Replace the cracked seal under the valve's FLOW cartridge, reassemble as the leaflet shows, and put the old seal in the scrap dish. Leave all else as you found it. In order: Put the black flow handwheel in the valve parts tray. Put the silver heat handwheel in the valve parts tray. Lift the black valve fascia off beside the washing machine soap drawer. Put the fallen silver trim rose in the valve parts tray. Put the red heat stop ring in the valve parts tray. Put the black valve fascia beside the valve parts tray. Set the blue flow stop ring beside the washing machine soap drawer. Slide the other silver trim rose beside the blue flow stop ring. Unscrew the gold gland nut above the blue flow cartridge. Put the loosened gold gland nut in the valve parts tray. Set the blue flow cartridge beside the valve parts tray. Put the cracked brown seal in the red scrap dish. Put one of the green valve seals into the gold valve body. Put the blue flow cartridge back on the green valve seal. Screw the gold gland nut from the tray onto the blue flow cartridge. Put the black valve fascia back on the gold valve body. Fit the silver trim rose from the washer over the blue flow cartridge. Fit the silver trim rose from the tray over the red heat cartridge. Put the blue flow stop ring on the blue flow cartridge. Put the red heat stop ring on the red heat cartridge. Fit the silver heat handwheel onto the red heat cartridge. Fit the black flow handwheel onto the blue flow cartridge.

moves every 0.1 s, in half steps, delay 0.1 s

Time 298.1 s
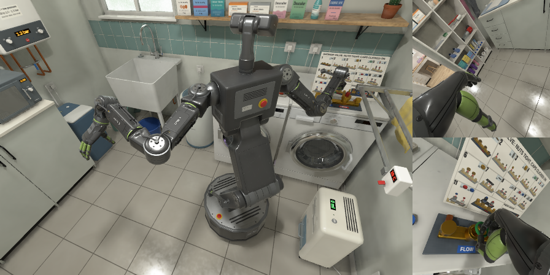C544 R708691553500600500567500575000t517537606i519553608m506544566r490542559l478541553e646672482 L372656401500600500579500561096t515512623i521394624m504394625r487393622l472396602e450628370

R496498503
R495500505
hold
hold
hold
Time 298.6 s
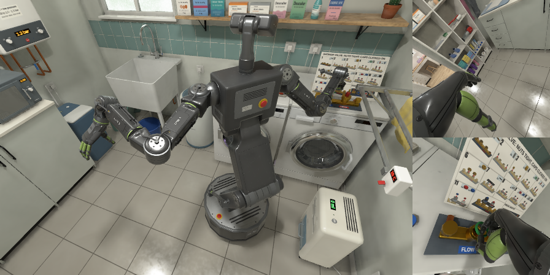C544 R707691553500600500567500575000t517537606i519553608m507544567r490542560l479540554e645672482 L372656401500600500579500561096t515512623i521394624m504394625r487393622l472396602e450628370

R498500502499500494500
R498502502500500486500
R496504503501500480500
R496506503501500480500
R498518504502500486500
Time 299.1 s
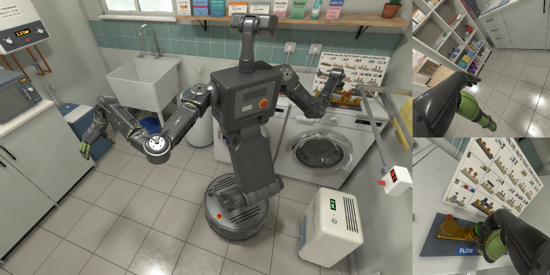C544 R707692554512599500566492575000t517537606i519553608m507544567r490542560l479540554e643674480 L372656401500600500579500561096t515512623i521394624m504394625r487393622l472396602e450628370

R500528502
R500520502
hold
hold
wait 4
R500498502
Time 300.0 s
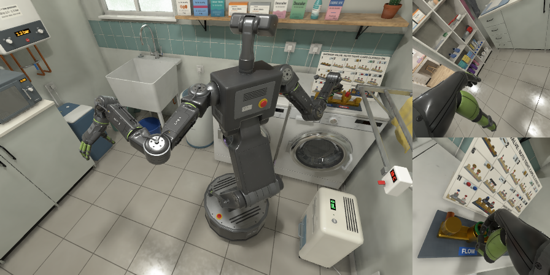C544 R708696554516599501566489574000t517537606i519553608m507544567r490542560l479540554e641677478 L372656401500600500579500561096t515512623i521394624m504394625r487393622l472396602e450628370

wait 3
R500500500
R502500500
R502504500
R500506502
R500510502
R500510502
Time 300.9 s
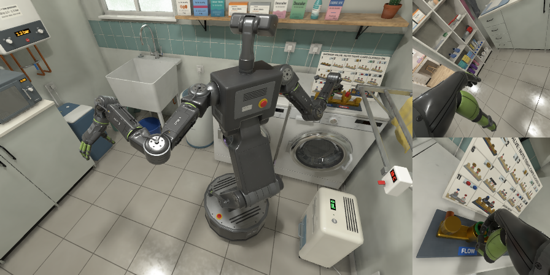C544 R708697554516599501566489574000t517537606i519553608m507544567r490542560l479540554e641677478 L372656401500600500579500561096t515512623i521394624m504394625r487393622l472396602e450628370

R498512502
R500498502
R500496502
Rt501502500
hold
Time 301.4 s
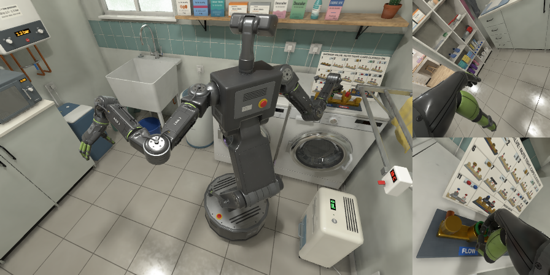C544 R708698554516599501566489574000t517537606i519553607m507544567r490542560l479540554e640677478 L372656401500600500579500561096t515512623i521394624m504394625r487393622l472396602e450628370

hold
hold
hold
R500496502
R500492500
